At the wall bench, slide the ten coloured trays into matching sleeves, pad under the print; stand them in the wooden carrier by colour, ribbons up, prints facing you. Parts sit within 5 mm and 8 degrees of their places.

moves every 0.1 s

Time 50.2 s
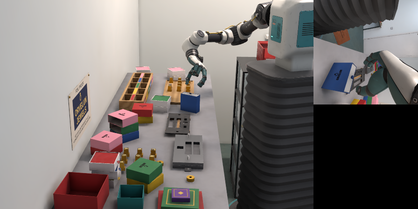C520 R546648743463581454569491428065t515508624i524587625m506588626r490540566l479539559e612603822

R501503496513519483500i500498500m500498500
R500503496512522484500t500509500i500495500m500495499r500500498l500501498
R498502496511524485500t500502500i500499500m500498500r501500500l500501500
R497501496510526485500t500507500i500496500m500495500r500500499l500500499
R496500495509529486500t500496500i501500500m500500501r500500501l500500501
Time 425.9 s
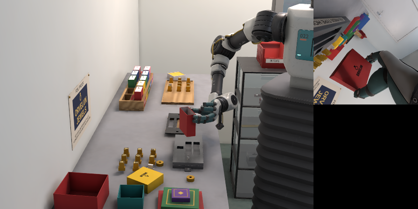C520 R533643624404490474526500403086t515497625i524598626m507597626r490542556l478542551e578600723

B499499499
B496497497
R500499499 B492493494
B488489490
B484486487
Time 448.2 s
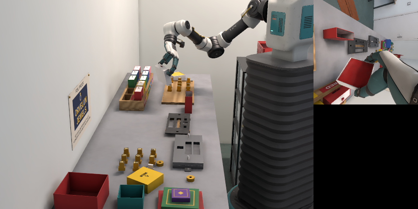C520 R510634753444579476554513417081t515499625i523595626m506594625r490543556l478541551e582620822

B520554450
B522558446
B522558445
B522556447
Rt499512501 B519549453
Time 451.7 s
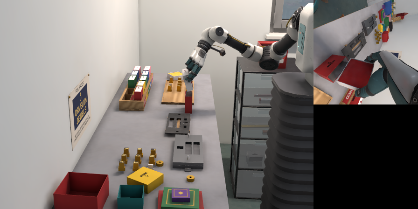C520 R539638741441579512497512401081t514499625i523595626m506594625r490543556l478541551e640619753

R501508502
hold
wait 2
R501498499
R501499499501499500500
R500503499
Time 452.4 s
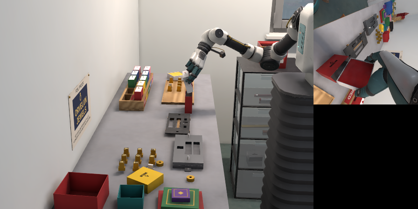C520 R539640742441579512497513401081t514499625i523595626m506594625r490543556l478541551e641619752

R499507499
R500508499500499500500
R501507499
R500503498
R498501497
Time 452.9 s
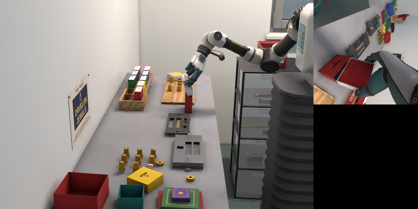C520 R539644741440579512498513401081t514499625i523595626m506594625r490543556l478541551e640621751

R496499496t502511501
R495499496500500501500
R497499496500500503500
R500500497500501505500
R504500499500501508500
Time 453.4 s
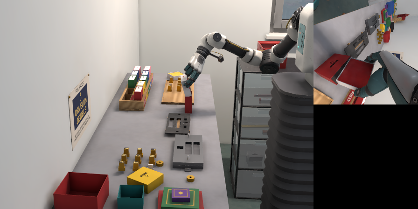C520 R537644740438577512497513401081t516499625i523595626m506594625r490543556l478541551e640623749

R507501499500500511500t499512501
R508502498500500512500
R507503498499500512500
R506505499497500510500
R505508500496500509500
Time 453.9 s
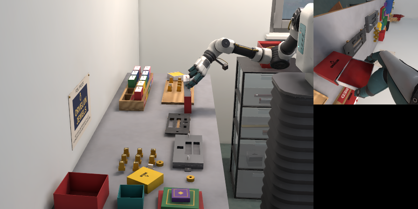C520 R539646740424564511495510401081t515499625i523595626m506594625r490543556l478541551e654618756

R506510502495500507500
R506510504494500505500
R506509505495500503500
R505507503496500501500
R503504501
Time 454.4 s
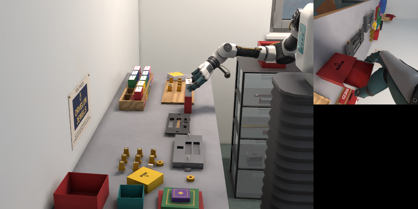C520 R542651742419558506494501400081t515499625i523595626m506594625r490543556l478541551e660614760

hold
hold
hold
R500504499
R500509499
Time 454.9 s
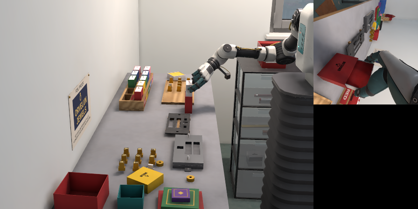C520 R542653742419559505494500400081t515499625i523595626m506594625r490543556l478541551e660614759

R500512499
R500511498t499509501i500496501m500494501
R500506498t500503500i500499500m500498500
R500501499t500499500i500501500m500501500
Rt500497500i500503500m500503499
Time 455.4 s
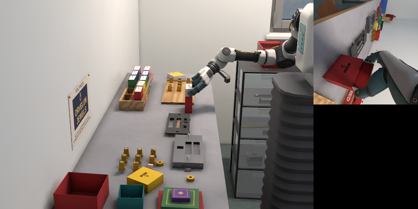C520 R542657742419559505494500400084t515497625i523596626m506596626r490543556l478541551e659618756

Rt500496500i500502501m500505500
Rt500491498i500507499m500512500r500498504l500500503
Ri500507498m500509500r500499503l500499503
Rt500495499r500498507l501498506
Rr500500504
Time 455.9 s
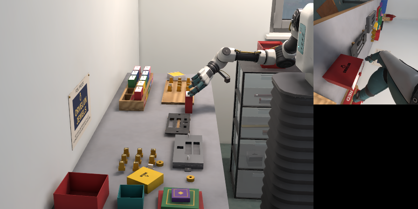C520 R542657742419559505494500400096t515488623i523603625m507607625r490541561l478540556e659618756

Rr500500504l500500503
Rr500500502l500500502
Rr500500502l500500502
hold
Rr500499501
Rr500499501
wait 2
R500490499
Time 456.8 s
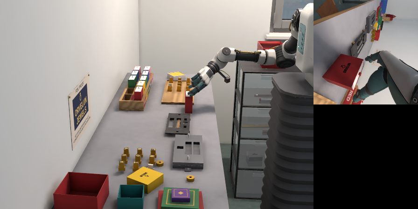C520 R542657742419559505494500400096t515488623i523603625m507607625r490540566l478539559e659618756

R500482499500501500500t500505501i500496500m500494500
R500481499498504496500t500511501i500489500m500488500
R501487498495507491500t500512501m500488500
R500494498493511486500t500512500m500488500
R498498498491516482500t500512500i501493499m500488500
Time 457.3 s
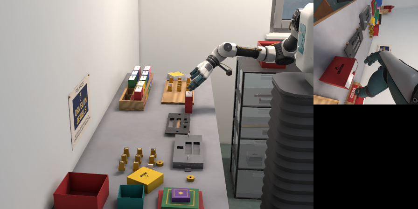C520 R543651742430570510481495402074t515503624i523591625m507591625r490540566l478539559e659615759

R497500499490520481500t500503500i500499500m500498500
R497501499490523480500t500507500i500494500m500497500r500500499l501500499
R497500500490525481500t500501500i500499500r500500501l501500500
R496499500490528482500t500507500i500496500m500495500r500500499l500500499
R495498500489529484500t500501500i500497500r500500501l500500501
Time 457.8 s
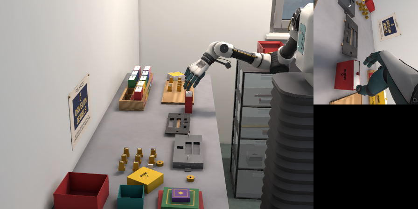C520 R542653743464592518439491421060t515511625i524585625m506585625r490540565l479539559e651625749

R495497499489530486500t500504500l500499500
R495495500490531487500t500499500i501500500l500500501
R496494499490532489500i500499500
R496494499490532491500
R496494498490532492500
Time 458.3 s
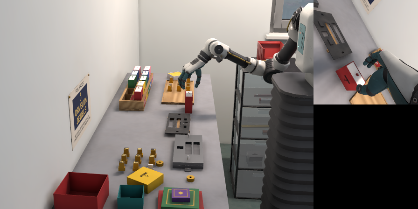C520 R541651743492599511405496468058t515511625i524583625m507584625r490540566l478539560e641632738

R495494498491531494500
R496496498492528496500
R497499498494522497500
R499502498496515498500
R499501498498507499500
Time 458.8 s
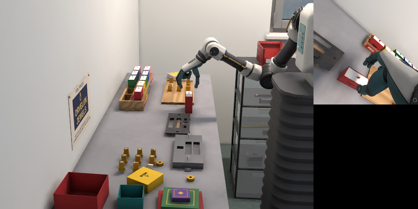C520 R539651742500600500400500507058t515511625i524583625m507584625r490540566l478539560e635635729

R500500499
hold
hold
hold
R503506499t500502500i500499500m500499500
R504513499500499501500t500507500i500496500m500496500r500500498l500500498
